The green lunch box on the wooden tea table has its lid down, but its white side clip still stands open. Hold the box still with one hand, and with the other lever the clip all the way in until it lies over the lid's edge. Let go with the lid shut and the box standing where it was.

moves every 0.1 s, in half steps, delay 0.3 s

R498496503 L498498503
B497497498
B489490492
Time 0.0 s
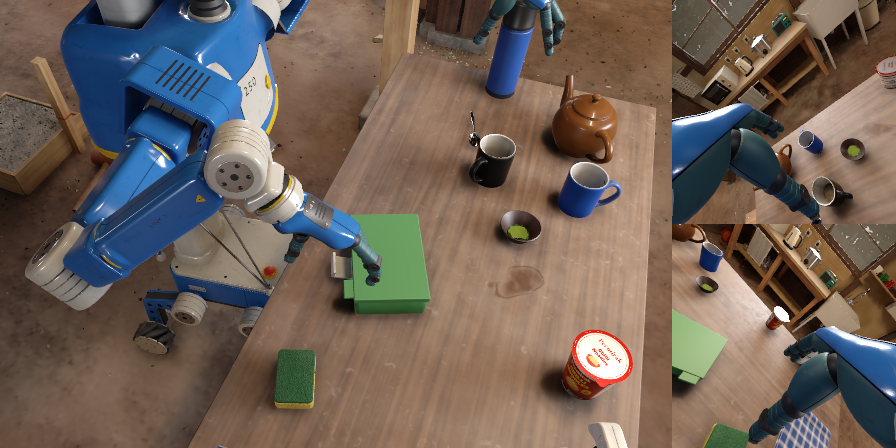C550 R498661368500600500597500477096t515488623i521606624m504606625e408661369 L575634463500600500403500524096t515512623i521394624m504394625e534620544

B478479484
R489498494 B468470477
B461463473
B457460470
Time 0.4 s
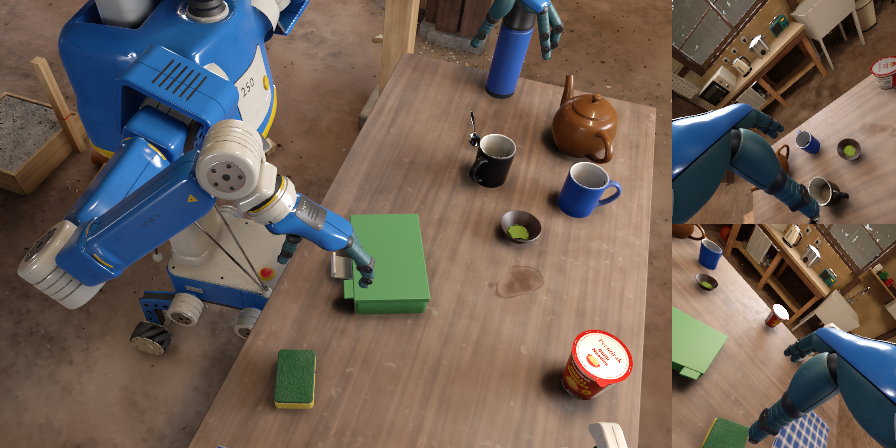C550 R490660366499600500597501474096t515488623i521606624m504606625e399661367 L570635458499600500403499526096t515512623i521394624m504394625e530620538

B455460469
B458463470
B464468473
B472475479
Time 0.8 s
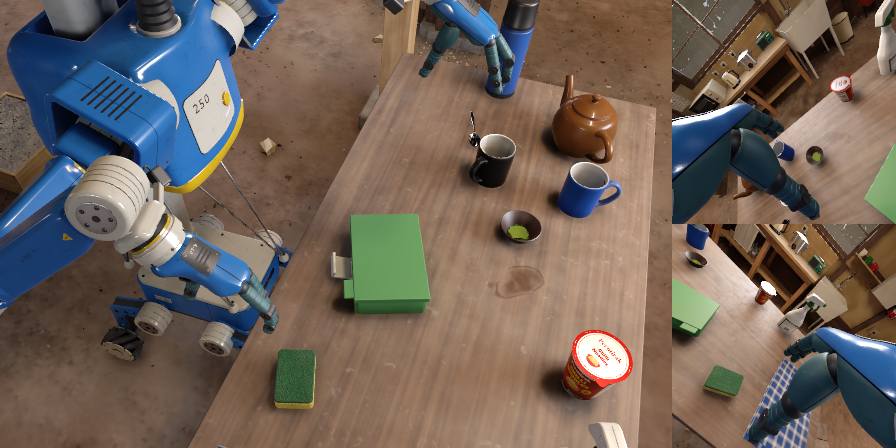C550 R455661347500600501594500466096t515488623i521606624m504606625e366661358 L542634432500600501406500534096t515512623i521394624m504394625e511620518

B482484487
hold
hold
hold
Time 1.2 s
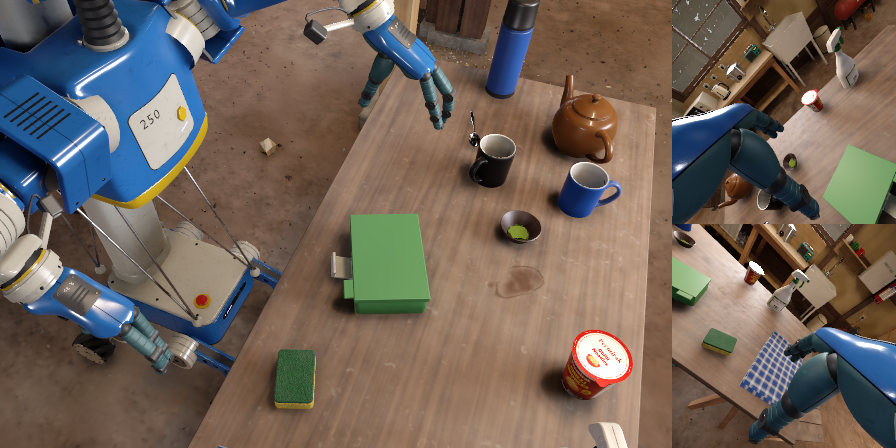C550 R429661338501600501592500460096t515488623i521606624m504606625e342660355 L521634417501600501408500540096t515512623i521394624m504394625e497620505

hold
hold
hold
hold
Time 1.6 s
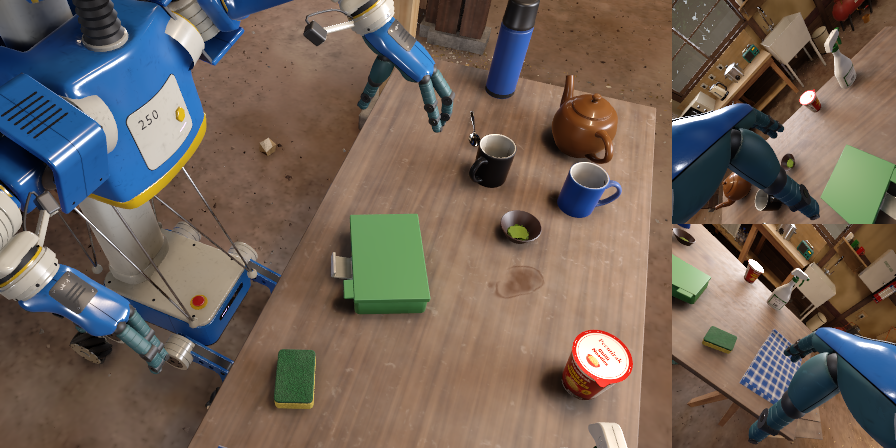C550 R431660339499600500592501460096t515488623i521606624m504606625e342660355 L524634419499600500408499540096t515512623i521394624m504394625e497620506

L502498501
hold
hold
R498496504
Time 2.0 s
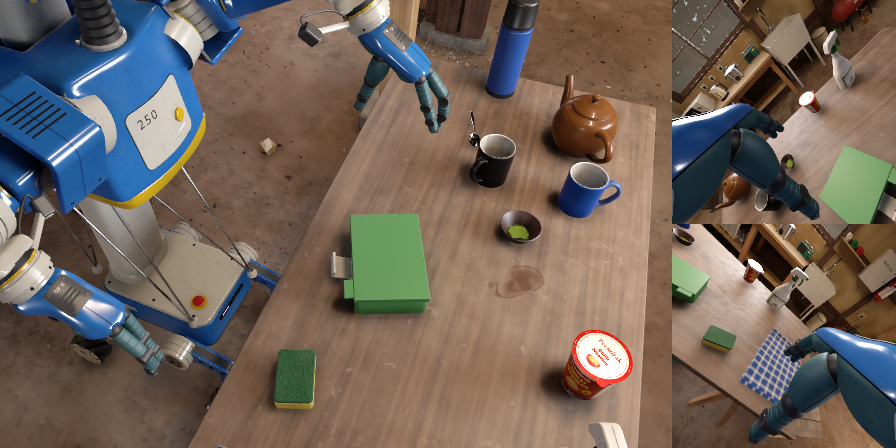C550 R430661338500600501592500460096t515488623i521606624m504606625e341661355 L522634417500600501408500540096t515512623i521394624m504394625e497620504

Rt507504501i500503499m500501500
Rt537527501i501509496m500509499
Rt558557487i503525486m500522495
Rt550582467i505530479m500539482
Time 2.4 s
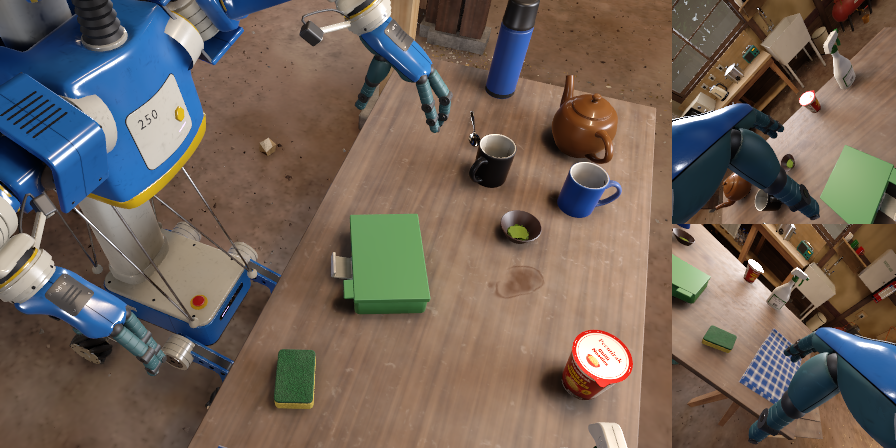C550 R430661338500600500592500460096t516489623i521606624m504606625e342661355 L523634418500600501408500540096t515512623i521394624m504394625e497620505

Rt510588453i504528478m500535479
Rt486562464i503516484
Rt480532480m500509491
hold
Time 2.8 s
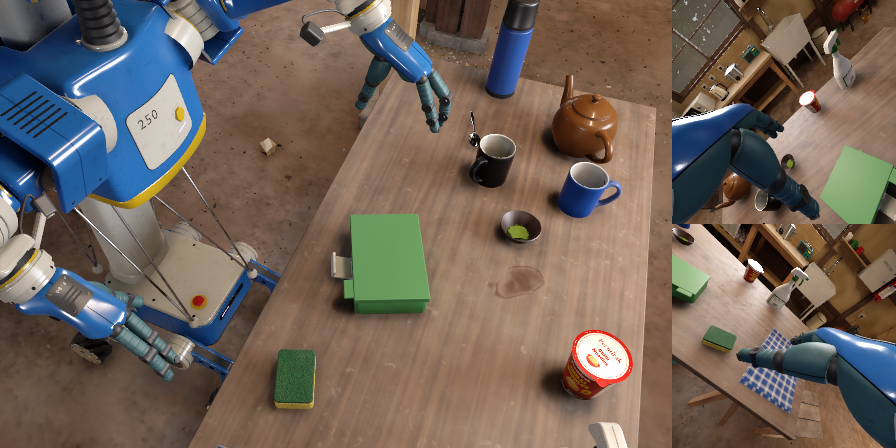C550 R430661338500600501592500460055t579569595i525635607m504644611e342661355 L523634418500600501408500540096t515512623i521394624m504394625e497620505

Rt492505498 Lt500499500i500501500m500501500
R510510523499496502500t495503500 L504518502501498503500t500489501i500511501m500512500
R529528556500488504500 L512548502503494508500t500492502i500505501m500503500
R543544581501482507500t498501500 L520572501504492514500t500493501i500506501m500504500
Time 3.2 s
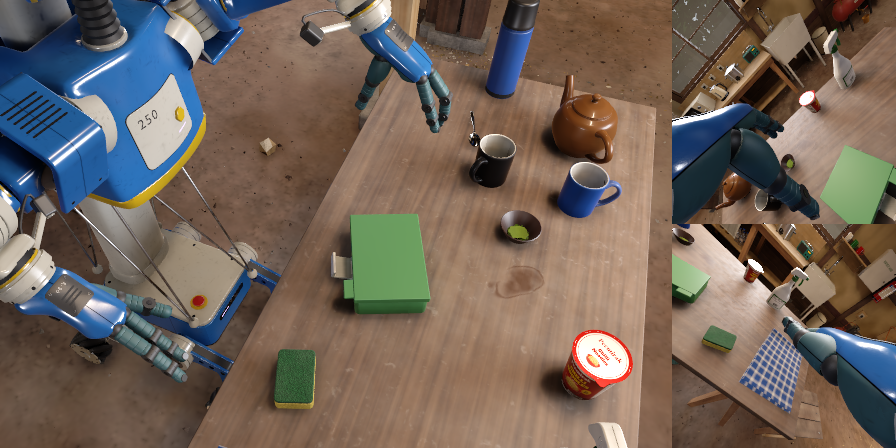C550 R430661338500600501592500460030t559601575i526640601m504653602e342661355 L523634418500600501408500540096t515512623i521395624m504394625e497620505

R548548589501482507500 L522578500503492515500i500501500m500501500
R547548588502482505500t501500499 L521578500503492515500t500487501i500509501m500506500
R543548586502480505500 L518574500504492514500t500498500i500503500
R541550585502480505500i500503496 L518574500504492514500t500494500i500504500m500503500
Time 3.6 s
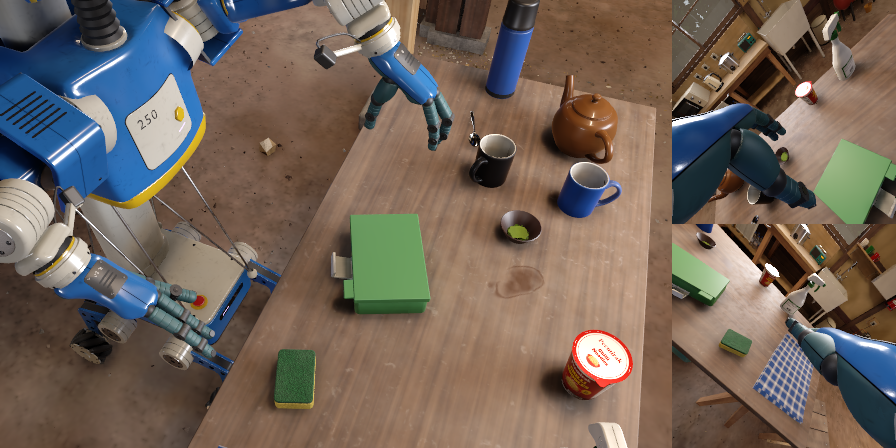C550 R438669352495600500595505470028t556603575i526640601m504653602e343658354 L526647418492600503407491536085t515502625i521403626m504400625e500627504

R541550585502482505500t500501499 L518576500502492513500t500486500i500509500m500506500e508536493
R540552587502482505500t499501500 L519578503502492513500t500499500i500501500m500502500e508536493
R540552587502482505500 L519576503504492514500t500508499i500496499m500499500e505536491
R539554588502482505500t501500500 L517576502503492515500i500493499
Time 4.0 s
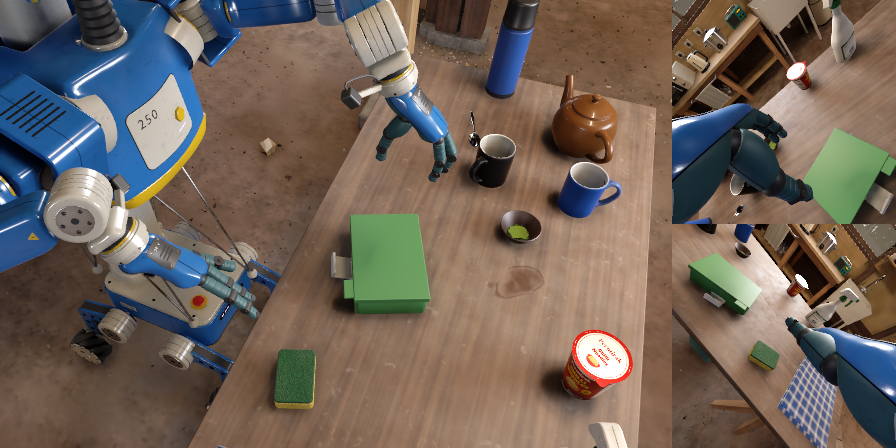C550 R447680369490600500598509483028t557603575i526640601m504653602e349647353 L530664417481598505406481530070t515493625i521410626m504406625e502635502

R537554585502482505500t501500500e581378536 L515574501502492513500
R535558584502482505500 L515576501502492513500
R534560586502480505500t499500500 L515578501504492514500
R531562584502482505500e614446537 L515578501504492514500
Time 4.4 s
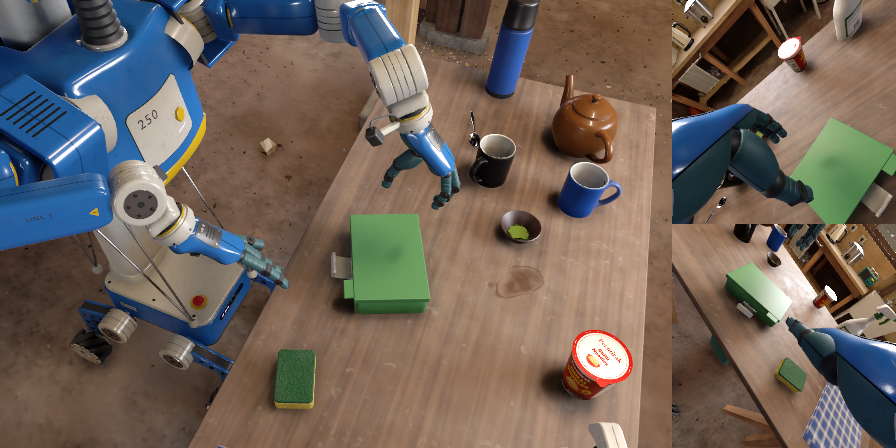C550 R455692387485599499599515496028t557604574i526640601m504653602e362622358 L533680417471596506407471524079t515500625i521406625m504406625e503643500

R527566582502482505500e613484521 L513576500504492514500
R519560571503484504500e596510507 L511566501502492513500
R511548556502486501500e572520501 L506552501502494510500
R504528536502492501500e542518497 L504530502
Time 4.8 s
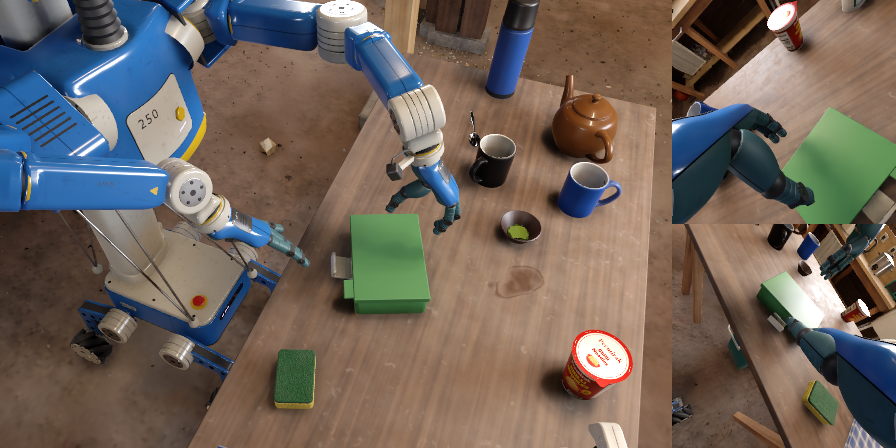C550 R461706404480598497598520509028t556604574i526641601m504653602e385610366 L536697417461592507410461517080t515501624i521406625m504405625e502652496

R500510518
hold
R499496502
hold
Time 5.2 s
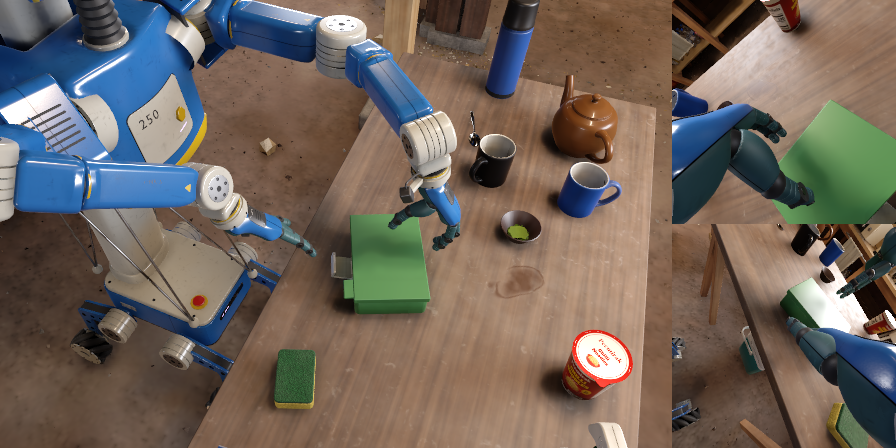C550 R462713411479598497596522515028t556604574i526641601m504653602e396612366 L537705416457590507411456514080t515501624i521406625m504405625e502655494

hold
hold
R499494502 L498494504
hold
hold
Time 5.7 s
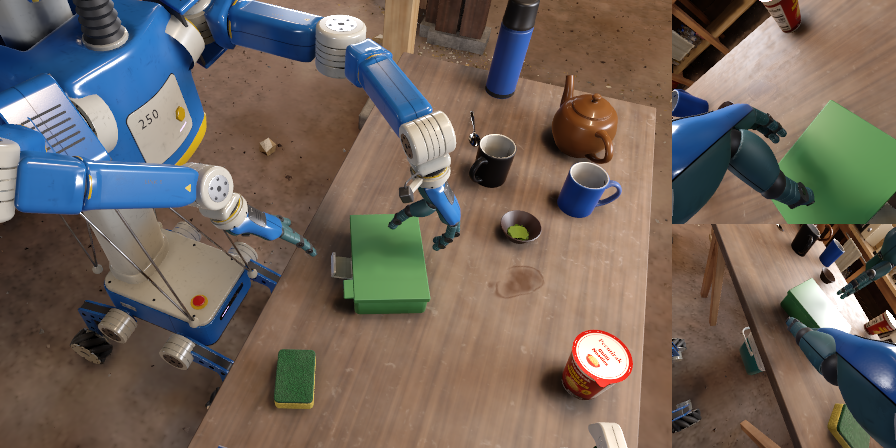C550 R462713411479598497597521515028t556604574i526641601m504653602e395612366 L537704417457590507411456514080t515501624i521406625m504405625e502655494

hold
R503530499502500488500 L499520502
R503564499503500477500e514554469 L497540501502498501500
R502578501505498473500 L496550500
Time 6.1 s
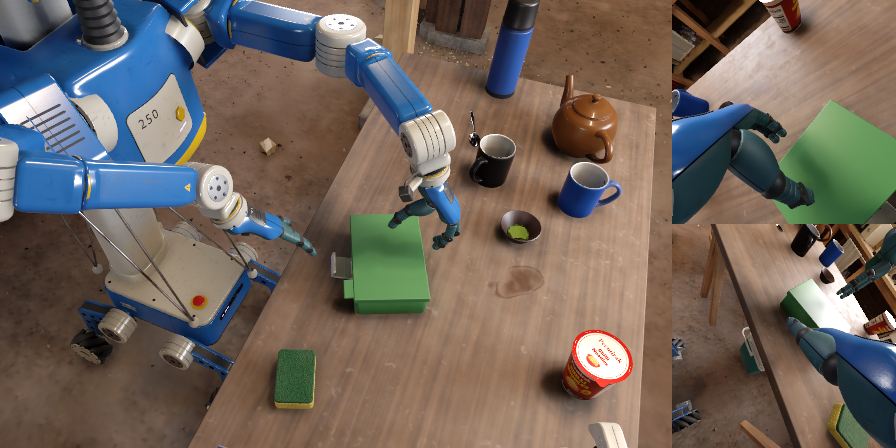C550 R463713411480598497597520515028t556604574i526641601m504653602e395612366 L537704417457590507411457514080t515501624i521406625m504405625e502655494

R510568498503500472500e523560474 L496544498500500500500
R509556500504500475500e538526500 L493540501
R504532505502498483500e532506508 L486532504
Re513502505 L482526504
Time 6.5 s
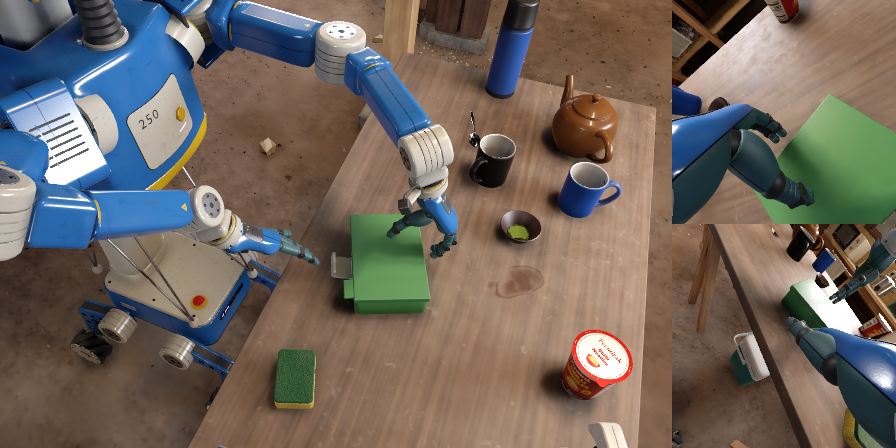C550 R465729410498600500599502515028t556604574i526641601m504653602e398624360 L537715416457590507411456514080t515501624i521406625m504405625e501660494

L485514503
R499496502
hold
hold
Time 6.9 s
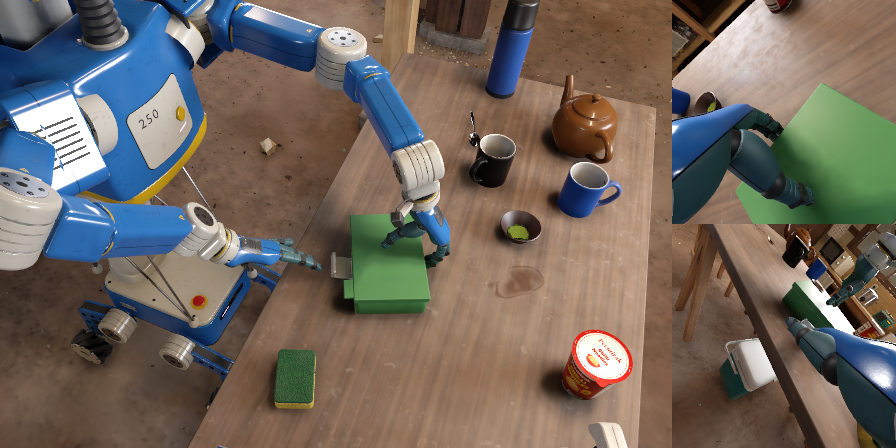C550 R465731411504600500599496516028t556604574i526641601m504653602e402625361 L534720416457590507411456514080t515501624i521406625m504405625e502664495

L499496502
hold
hold
R498498504
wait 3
R504494502 L492498503
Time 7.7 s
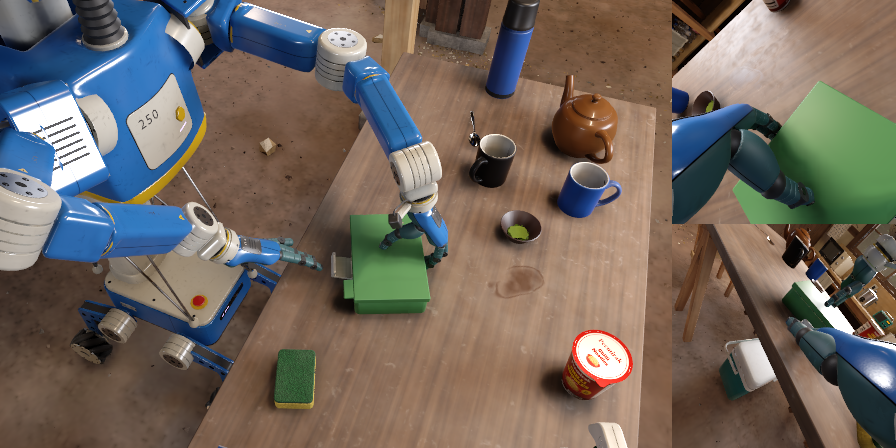C550 R465731411504600500599496516028t556604574i526641600m504653602e402625361 L534720416457590507411456514080t515501624i521406625m504405625e502664495

R507492499 L487498502
hold
hold
L496496503
hold
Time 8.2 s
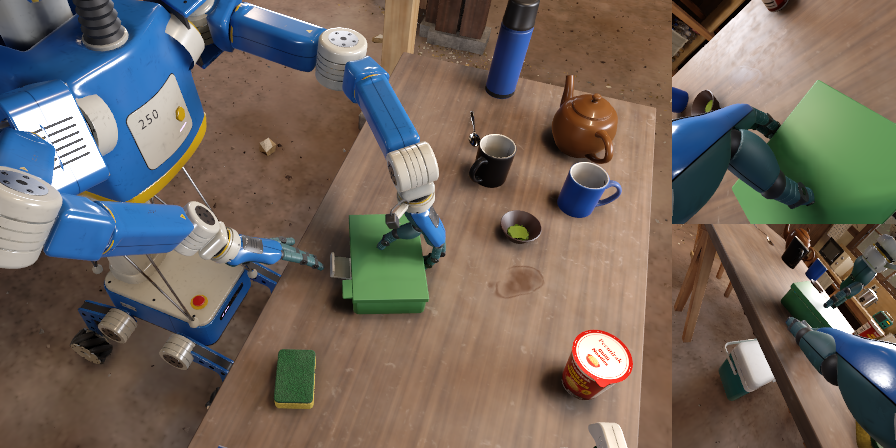C550 R466731411504600500599496516028t556604574i526641600m504653602e403624361 L532720416457590507411456514081t515501624i521405625m504405625e502664496

hold
Li500501501
hold
L496498503i500501500
L490498502
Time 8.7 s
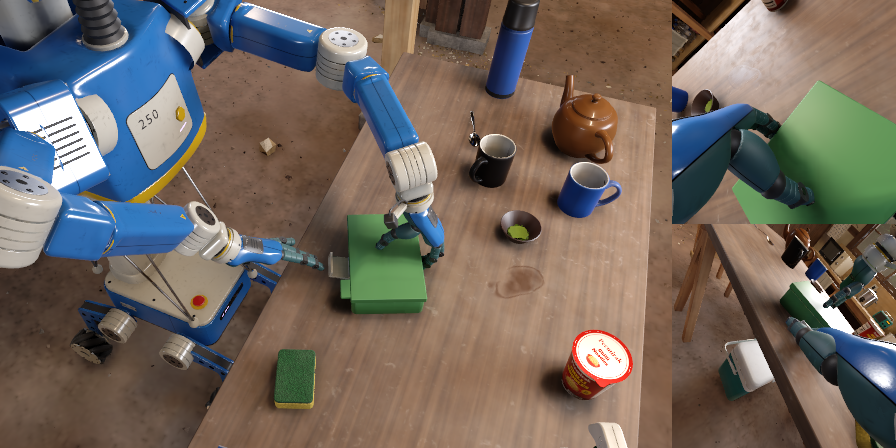C550 R466731411504600500599496516028t556604574i526641600m504653602e403624361 L532720416457590507411456514080t515501624i521405625m504405625e502664496

L489496503
L492496503
hold
hold
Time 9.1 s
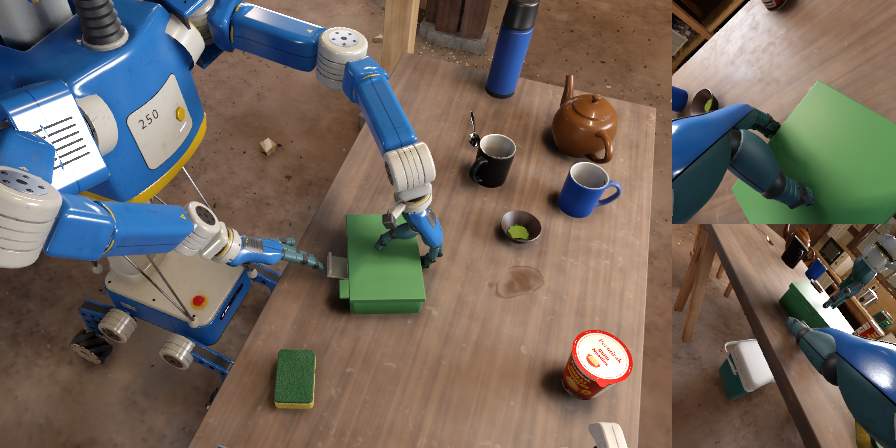C550 R466731411504600500599496516028t556604574i526641600m504653602e403624361 L531720416457590507411456514080t515501624i521406625m504405625e502664497

hold
R504496502 L493496501
R508494502 L487496502
Rm501499502
Lm500501500
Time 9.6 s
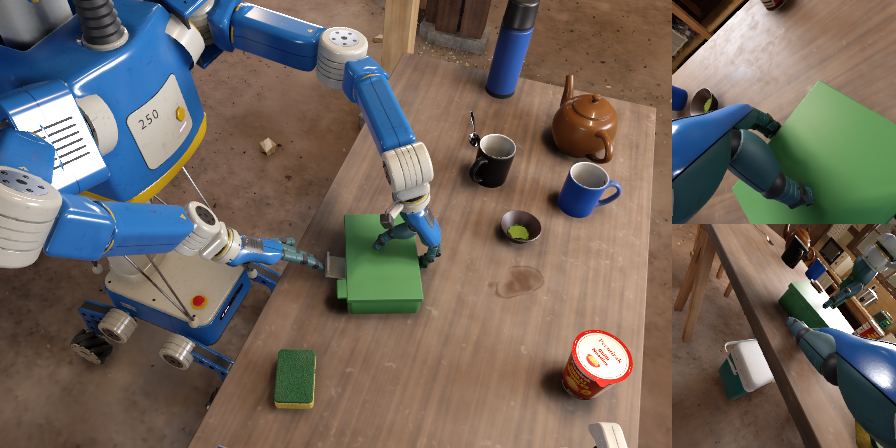C550 R466731411504600500599496516028t556604574i526641600m504653602e403624362 L531720416457590507411456514080t515501624i521406625m504405625e502664497

R502498501502500501500 Li500504501
R502498501m500503497 Li500505501m500502500
Rm500504496
L493498501i501506501m500503500
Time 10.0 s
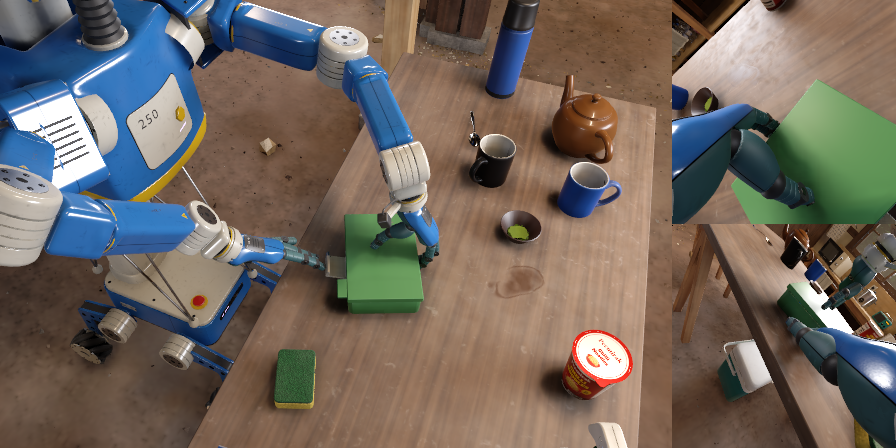C550 R467730411504600500599496516027t556604574i526641600m505651605e403624361 L530719416457590507411457513082t515501624i521403625m504404625e503664497

Rm499503496 L488498501i501507501
Rm499506492 L482498500
Li500508502
Rm499505494 Li500510502m500504500
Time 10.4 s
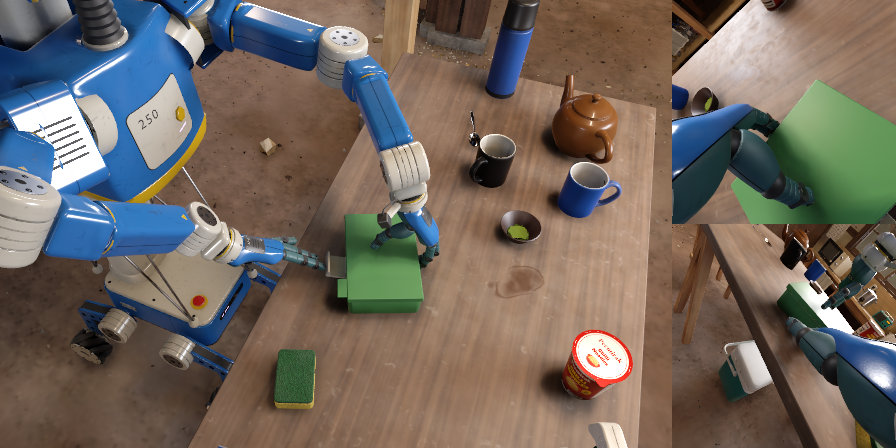C550 R467730411504600501599496516028t556604574i526641600m505651605e402624361 L530719416457590507411457513082t515501624i521402625m504404625e503664497

Rm499506493 L488500501m500505500
Li501512502m500506500
Rm498507492 Li501513502
Rm498507491 L489498499i501514501m500507500
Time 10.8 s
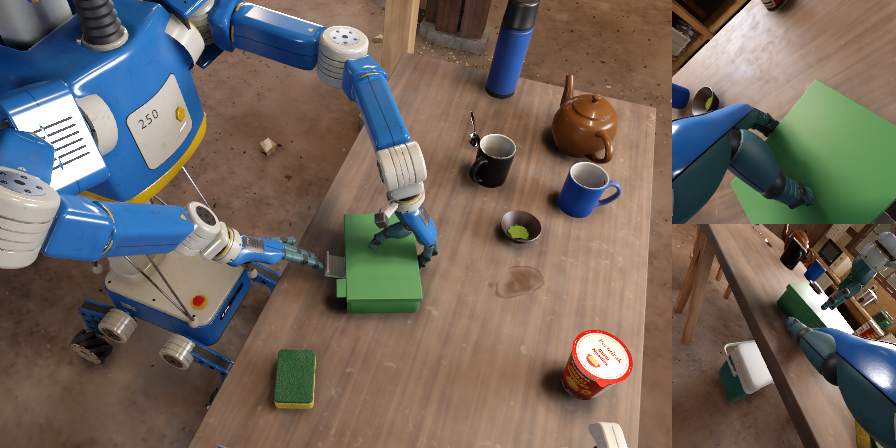C550 R467730411504600501599496516027t556604574i526641600m505651605e402624361 L529719416458590507411457513084t515501624i521401625m504403625e503664498

R504496500m498507492e503502504 Li501514501
Rm498507491e498502504 Li501514501m500507500e500502496
Rm498508490e495500509 Li501514501e500506496
Re495498513 Le500514496
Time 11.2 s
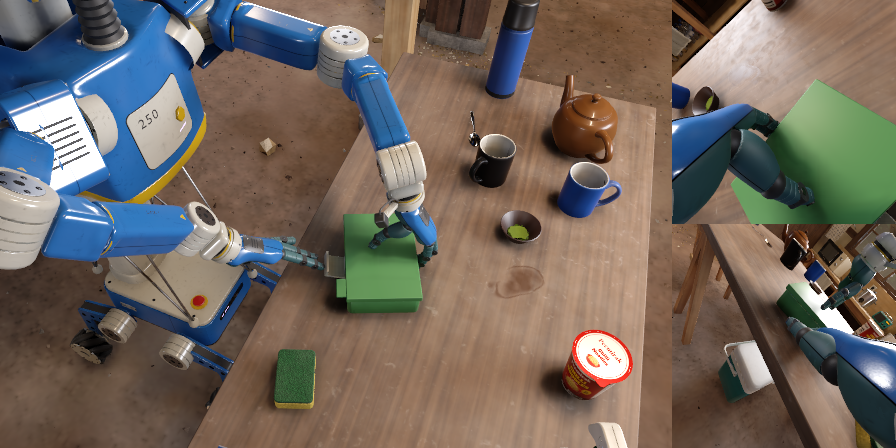C550 R467730411504600501599496516027t556604574i526641600m505651606e402625361 L529719417458590507410457513082t515501624i521403625m504405625e503664498

Re492500516 L487498500i500514501e499520497
Rm499508489e490500519 Le500520496
Rm499509488e489498521 Li500515502e498522495
Rm499509487e490498524 Li501515502e498522495
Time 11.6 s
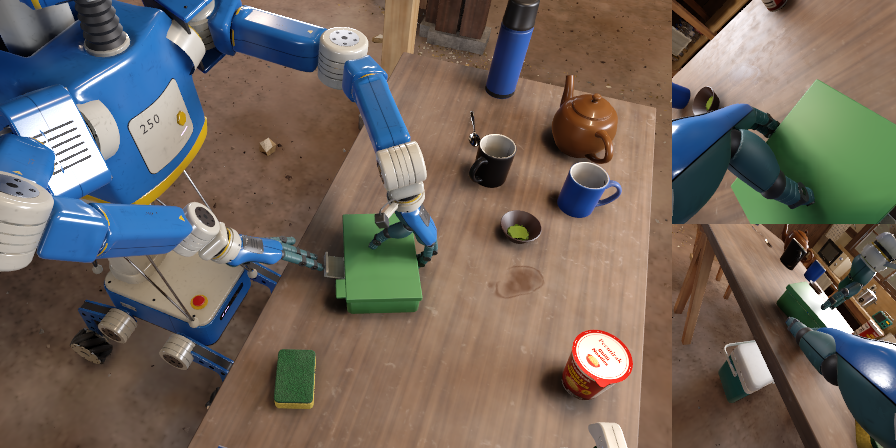C550 R466730411504600502599496516027t556604574i526641600m504651606e398626362 L529719417458591507410458513081t515501624i521404625m504406625e503666498

Rm500510486e489498526 Li501516502m501505501e498520495
Re491498527 Le497520494
Rm500510485e493496526 Le497518494
R506496501m499510485e499494524 L488498498i501517501e497514494
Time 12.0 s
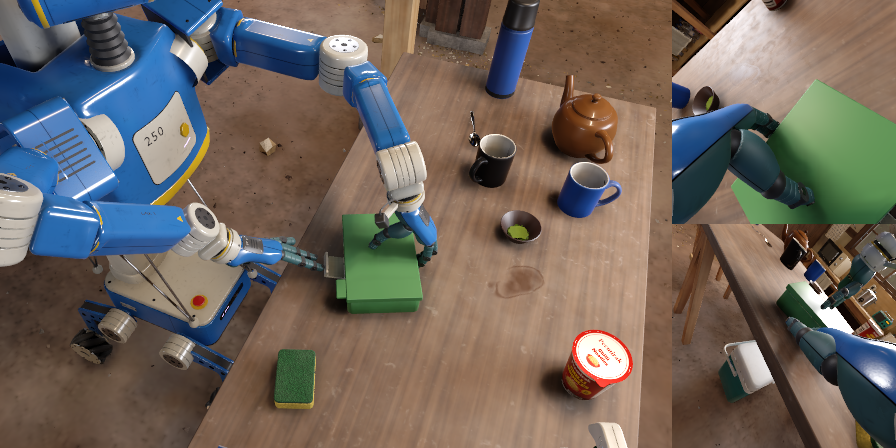C550 R466730411504600502599495516027t556604574i526641600m504651605e394628365 L529719417458591507410458513081t515501624i521404625m504406625e503670498

R506498501m499510484e502494522 Lm500505500e498512495
Rm499510484e507494517
Rm499510483 Li500517501m500505499
Rm499510483
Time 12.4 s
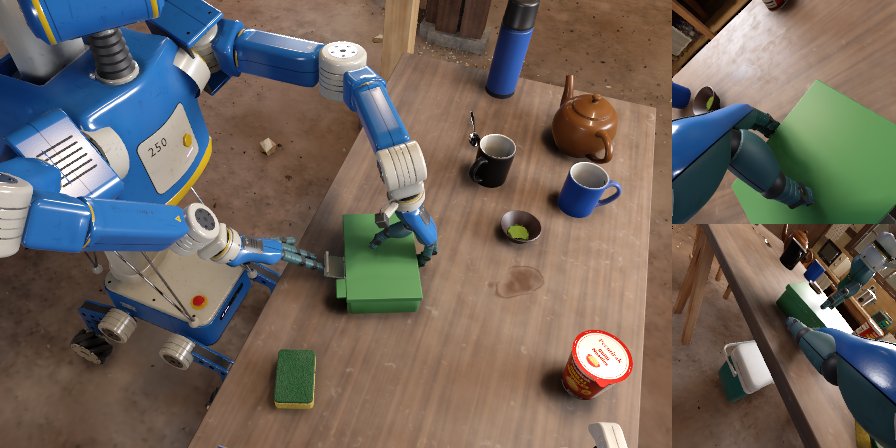C550 R466730411505600502599495516028t556604574i526641600m505652605e391628367 L529719417458591507410458512081t515501624i521404625m504406626e503673497

Rm499509483 Li500518501
Rm499508484
Ri500501499m499506486
R505504503499500506500m499500497 L486502497m500504500
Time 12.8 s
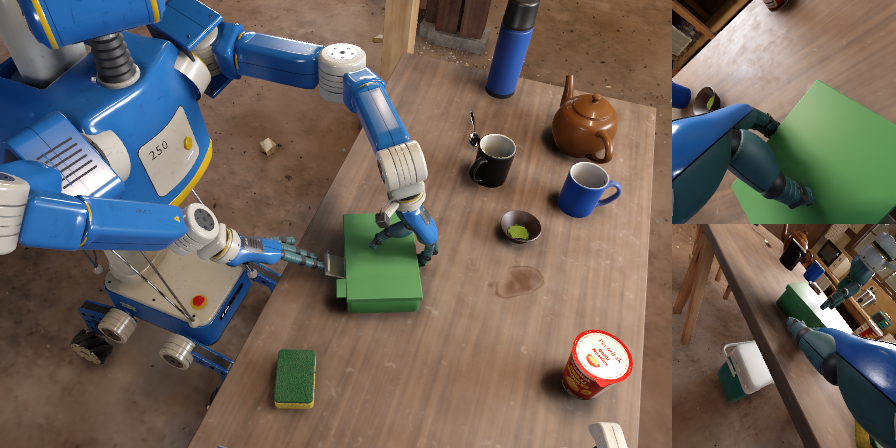C550 R466730411505600502599495516030t556604574i526642600m505655600e390629367 L529719417458591506410458512081t515501624i521404625m504406625e503673497

Ri500502497m498497505
R499506502i500501498m498495509 Lm500500501
Rm499495511 Li500514500m500499500
R505504496500490504500i500500499m499493513 L493500501i500513500m500499500
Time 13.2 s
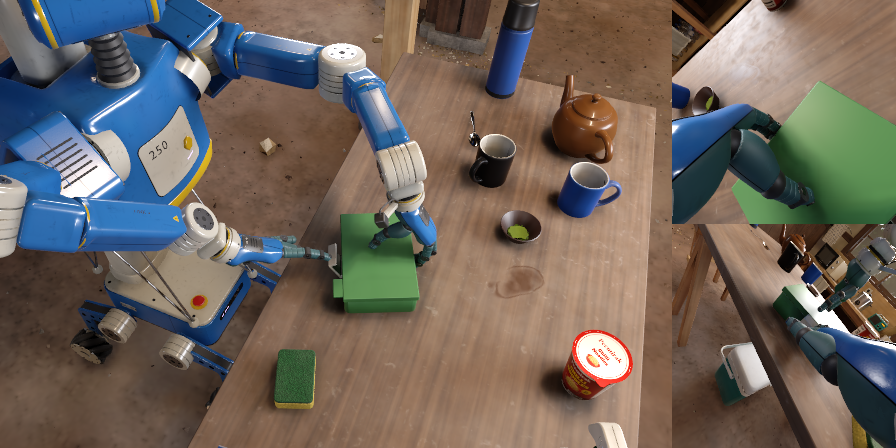C550 R467729411507600501598493516034t556604574i526642599m505664581e389629367 L529719416458590507410457513077t515501624i521408626m504409625e503673497

R509500491500480500500m499492514e499502497 L495500502499504502500m500498500
R509500491500482500500i500501499m500492513e501502498 L495500502i500512500m500498500
Ri500501499m500493511e513492509 L495500502501504503500i500511500m500498500
Ri501504495m501494510 Li500509501
